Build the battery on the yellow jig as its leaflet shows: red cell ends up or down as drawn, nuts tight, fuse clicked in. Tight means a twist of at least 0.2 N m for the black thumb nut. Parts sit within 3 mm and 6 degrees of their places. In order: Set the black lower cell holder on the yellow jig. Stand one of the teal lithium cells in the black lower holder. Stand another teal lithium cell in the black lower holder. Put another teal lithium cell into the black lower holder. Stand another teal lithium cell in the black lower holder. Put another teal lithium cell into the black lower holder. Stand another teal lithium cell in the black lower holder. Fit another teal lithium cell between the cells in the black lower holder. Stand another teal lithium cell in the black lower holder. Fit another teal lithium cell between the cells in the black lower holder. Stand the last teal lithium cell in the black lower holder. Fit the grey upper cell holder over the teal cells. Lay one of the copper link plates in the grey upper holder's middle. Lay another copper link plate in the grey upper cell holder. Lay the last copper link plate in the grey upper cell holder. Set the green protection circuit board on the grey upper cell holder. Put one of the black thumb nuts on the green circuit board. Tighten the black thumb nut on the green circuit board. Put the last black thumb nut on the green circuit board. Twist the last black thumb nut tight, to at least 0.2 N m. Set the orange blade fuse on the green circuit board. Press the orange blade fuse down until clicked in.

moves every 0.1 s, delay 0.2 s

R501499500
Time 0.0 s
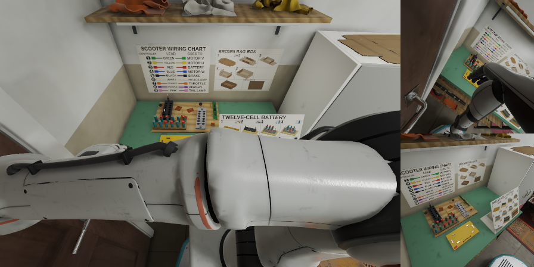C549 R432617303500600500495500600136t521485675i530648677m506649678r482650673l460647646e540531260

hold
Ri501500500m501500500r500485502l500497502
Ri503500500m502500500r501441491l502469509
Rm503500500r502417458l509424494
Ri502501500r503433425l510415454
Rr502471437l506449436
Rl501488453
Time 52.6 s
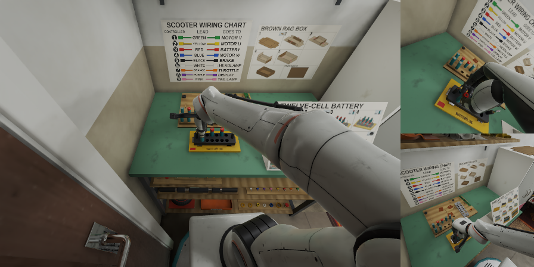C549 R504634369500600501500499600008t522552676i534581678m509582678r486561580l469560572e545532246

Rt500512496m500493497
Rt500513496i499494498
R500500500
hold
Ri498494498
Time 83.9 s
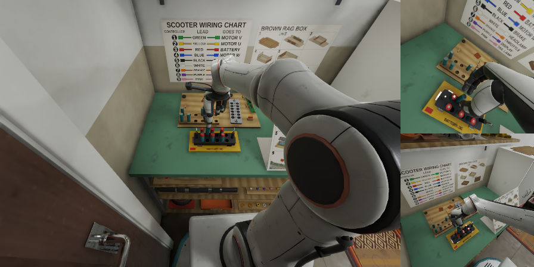C549 R512632382494597476500524597027t521543677i533591678m509591678r486557594l470555584e538531267

R500506498
R500504498
hold
hold
hold
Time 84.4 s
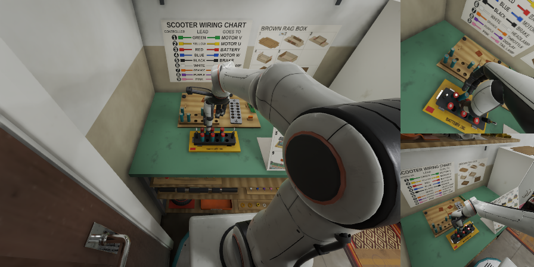C549 R512635381493597476500524597027t521543677i533591678m509591678r486557594l470555584e538531267

Rt500506500i500496500m500495500
Ri500490500
Rt500506500i500494500m500495500
Rt500505500i500495500m500495500
Rt501502499i500499500m500498499
Rt501512496i499494498m500494497r500501497l501500498
Rt502521492i498490496m499490495r500500496l501501496
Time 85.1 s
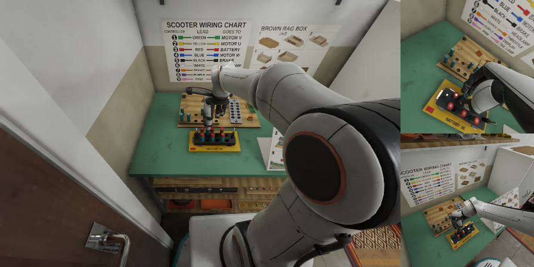C549 R512635381493597476500524597012t521550677i533583678m509584678r486557594l470555584e538531267

Rt502521493i498489496r500500496
Rt502522492i498489496m499490496r500500496l501501496
Rt502522492i498488496m500490496r500500496l501501497
Rr500501496l501501497
Rt502521493r500501496l500501497
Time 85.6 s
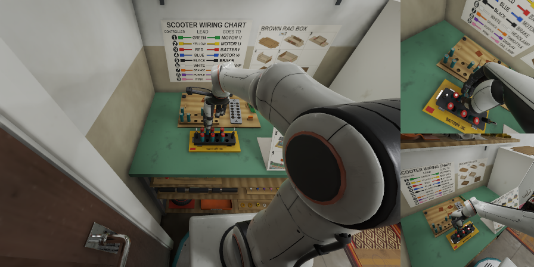C549 R512635381493597476500524597007t521554675i533581677m508582677r486557588l470557579e538531267

hold
R501499499501500500500t502519493i498490496m500491496r499501496l500501497
R500499497503500499500t502517494i498491497m500492497r499501496l500501497
R499499495505500499500t501515495m499493497
R499498494507500498500t501513495i498492497m499493497r500502498l500501498
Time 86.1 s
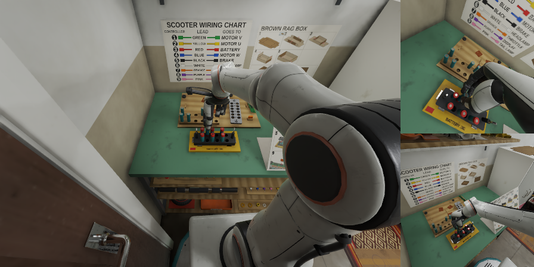C549 R512635381493597477500523597007t521554676i534581677m509583677r486558582l470558574e538531266

R499498494507500498500t501512496i498492497
R499499494507500498500i498493497m500494497r500502499
R499499494507500498500t501513496
R499499494507500498500t501514495i498492497m500494497
R498499495507500498500t501516495i498491497m500493497
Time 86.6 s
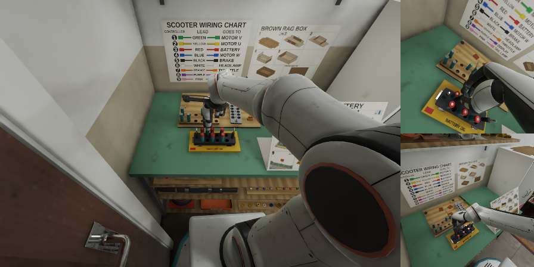C549 R512635379497599490501510599007t521553676i533581677m508582677r486561579l469560572e540531257

R498499495506500498500t501517494i498490497m500492497
R499499497504500499500
R500500498
R501502500t501516495
R501504500
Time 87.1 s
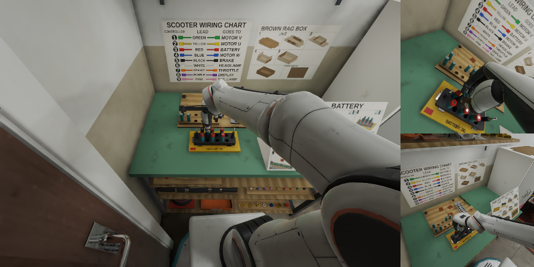C549 R511634378500600500501500600007t521553675i533581678m509583677r486561579l469560572e541531252

R501505499t501514495i498491497m500493497
R500505499i498492497m500494497
R500504499t501513496
R500503500t501512496
R501501500t501513496i499492497
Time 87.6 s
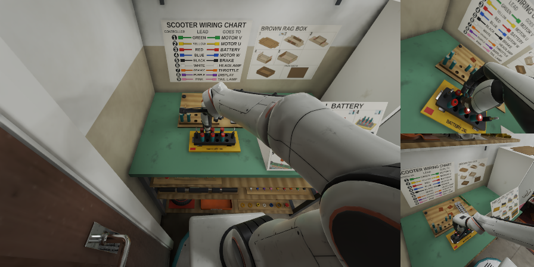C549 R511637377500600500501500600007t521553676i533581678m509583677r486561579l469560572e541531253

hold
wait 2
R500500499
Rt501507498i499496499m500497499
Rt500499500i500499500m500499500
Ri500501500m500501500
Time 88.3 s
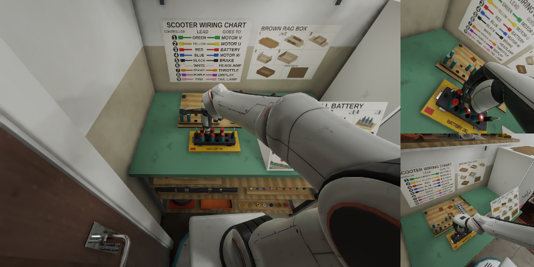C549 R511637377500600500501500600008t521553676i534581678m509583677r486561579l469560572e541531253

Rt500499500i500502500m500502500
Rt500499500i500502500m500503500
Rt500497500i500503500m500503500
Rt500492500i500508500m500507500r500500504l501498504
Rr500498505l500498504
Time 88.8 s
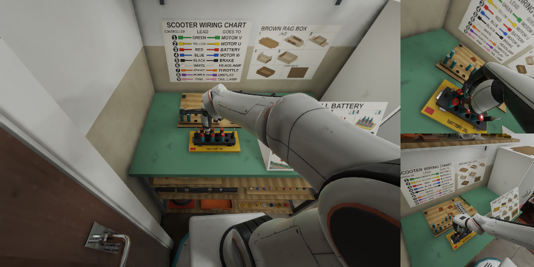C549 R511637377500600500501500600014t521550676i534584678m509586677r486561579l469560572e541531253

Rm500503500r500497510l501497508
Rt500498500l500499505
R501495500r500500505l500500504
R501487500t500499501r500500503l500500502
R501479504m500500501r500500503l501500502
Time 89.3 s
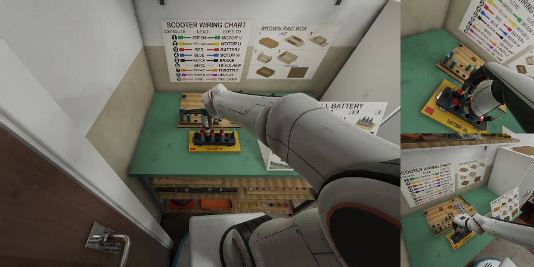C549 R511637377500600500501500600027t521543676i534591678m509591677r486558590l469557580e541531253

R501475511l501500502
R503480525t501500500r500499502l501500502
R505491539l500499502
R506503548
R506508553l500499501
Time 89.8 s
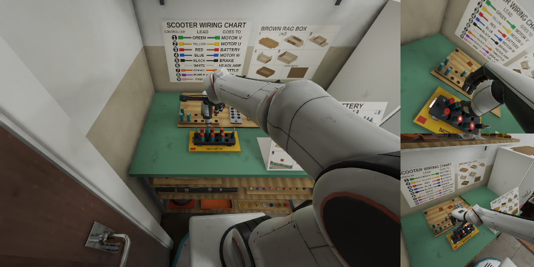C549 R512627388500600499501501600028t521542677i534591678m509591678r486557594l470556584e539531259

R506510554
R506511551
R506510541
R504508528
R503504515
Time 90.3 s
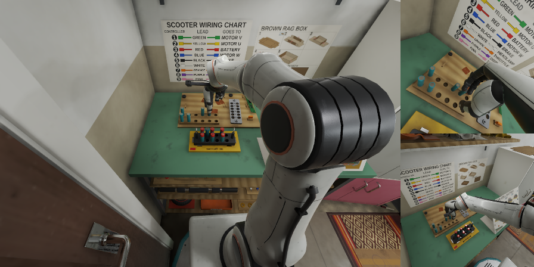C549 R515633414500600498501502600028t521542677i534591678m509591678r486557594l469555585e535535285

R502501505
hold
hold
R501506500502500499500t500505500i500495500m500494500
R501512501502500499500i500490500
